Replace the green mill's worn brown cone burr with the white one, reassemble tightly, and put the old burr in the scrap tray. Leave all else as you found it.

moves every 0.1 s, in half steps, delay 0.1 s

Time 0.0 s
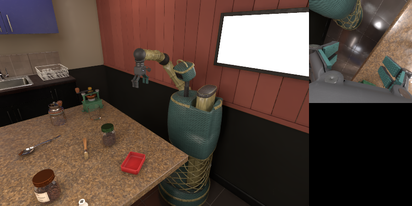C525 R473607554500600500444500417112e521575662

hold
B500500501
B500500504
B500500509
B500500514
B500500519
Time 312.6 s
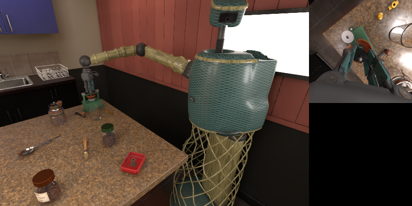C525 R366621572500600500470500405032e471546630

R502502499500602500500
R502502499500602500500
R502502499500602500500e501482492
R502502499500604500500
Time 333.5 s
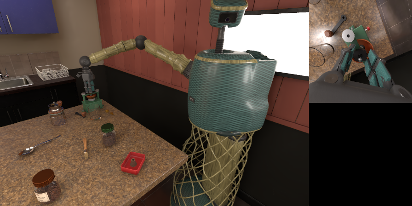C525 R366622572500600500487500599039e471535624

R502500499501394502500
R502500499500394500500
R502498499500392500500
R502500499500392500500
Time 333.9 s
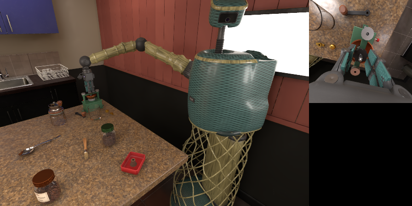C525 R366622572500600500420500560039e471539627

R502500499500394500500
R500498497500394500500
R500498497500394500500
R502500499500396500500
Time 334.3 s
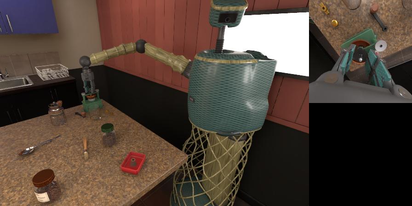C525 R366622572500600500401500484039e471543628

R502498499501406502461
R502498499501442502500
R502498499500486500500
R503500497500540500500
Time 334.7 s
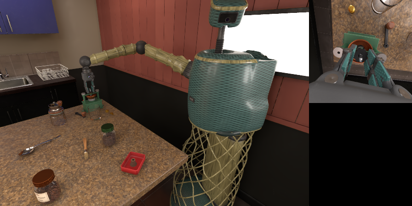C525 R366622572500600500417500444033e471545629

R503500497500582500500
R503500497499600498500e500478490
R502500499499606498500
R502500499500608500500
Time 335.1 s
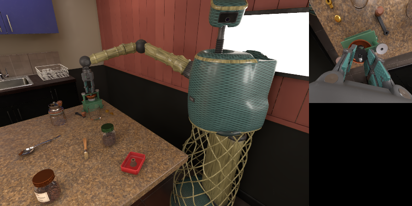C525 R366622572500600500400500508033e471541627

R502500499500608500500
R502500499499608498500
R502500499500606500500
R502500499500606500500
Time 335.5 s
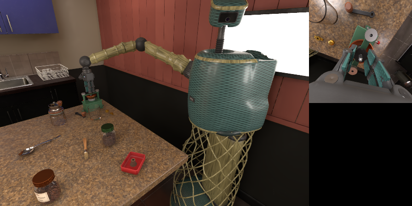C525 R366622572500600501437499577033e471537625

R502500499499608498500
R502500499500608500500
R502500499498606501500
R502500499498606501500
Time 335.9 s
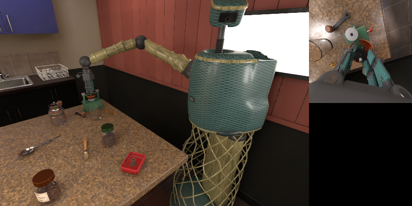C525 R366622572500600501512499599033e471532623

R502500499497606500500
R502500499497608500500e501472479
R502498499500610500500
R502498499502614499500
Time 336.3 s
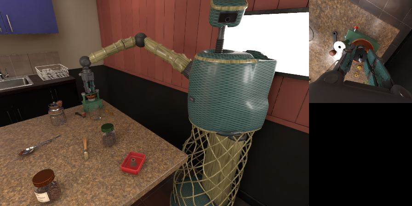C525 R366622572500600500577500564034e471527618

R502498499500616500500
R502498499500614500500
R502498499500618500500
R502498499500620500500
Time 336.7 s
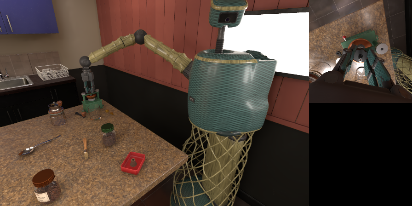C525 R366623572500600500599500488033e471521613

R502498499500618500500
R502498499500604500500
R502498499502558499500
hold
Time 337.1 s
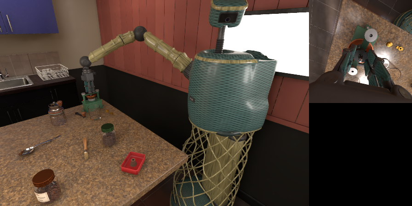C525 R366623572500600500573500432034e471516607

R502498499500512500500
hold
hold
R502498499500508500510
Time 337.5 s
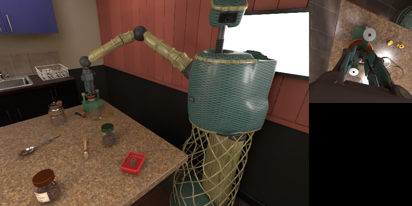C525 R366623572500600500572500431033e471516607

R502498499500508500508
hold
hold
R500490497
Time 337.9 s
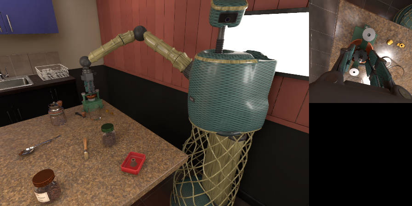C525 R366623572500600500570500429041e471515607

R500470497
R505450496
R515434490
R535440479500494500496
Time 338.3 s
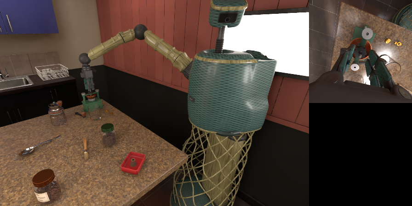C525 R367613572500600500570500428041e474511607

R561470461500474500500
R580502450500458500500
R588518446502454499500
R588522446500454497500
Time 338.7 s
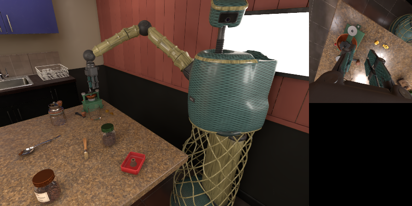C525 R382611562499600501586501448037e481505612

R587524445499452498500
R585526446499452498500
R585530449500452500500
R577536452500454500500
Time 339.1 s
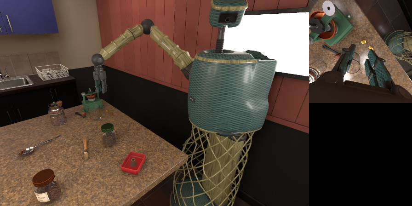C525 R401617551499600500598501482037e486503616

R561546461499454498500
R543552473499452498500
R529558482500452497500
R518560488500454500500
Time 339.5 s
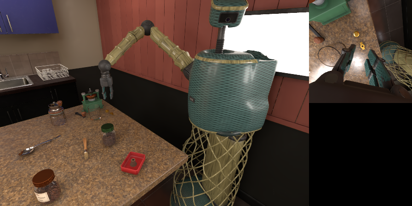C525 R411628545500600500599500517037e484507618

R512562493500454500500
R507560496500454500500
R502562499500452500500
R500558500500452500500
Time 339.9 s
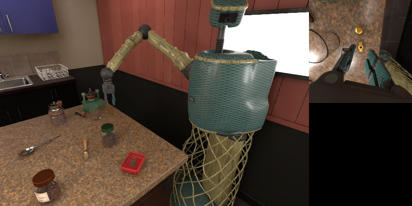C525 R413642544500600501586500550037e478515619

R500550500500454500500
R502534499498462501500
R502516499498480501500
R502504499500494500500
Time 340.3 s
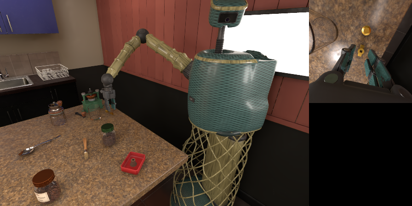C525 R413650544500600500570500571037e475521620

hold
hold
R500516500500502500500
R501534502
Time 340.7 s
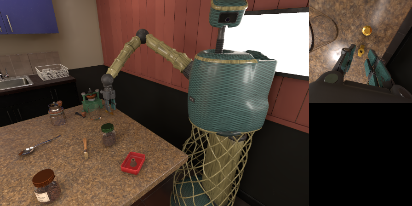C525 R413651544500600500570500571037e474522619

R501538502500502500500
R500530500
R500516497
R502504499
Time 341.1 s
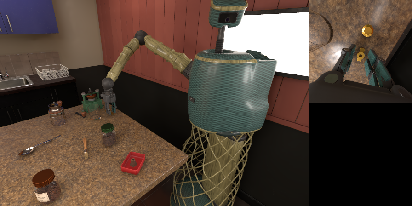C525 R412658545500600500571500571037e472525618

hold
R502498499500500500463
hold
hold
